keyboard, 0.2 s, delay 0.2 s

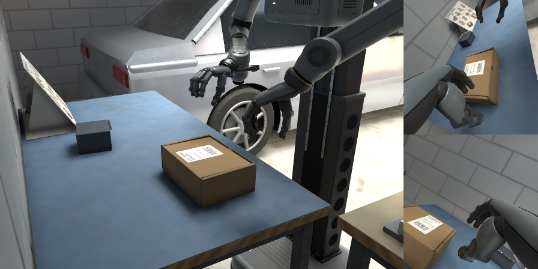R 14 317 1093, -31 80 -51, -65 -57 -50, 52, tips 17 12 124, 27 81 125, 6 81 125, -16 81 121. L 161 322 808, -1 100 -2, 92 0 -40, 52, tips 17 -13 123, 27 -81 125, 6 -82 124, -16 -81 121. Base. Camera 1306, 0 38 93, 100 1 0

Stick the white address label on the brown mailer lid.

R> x1 L> d1 s1
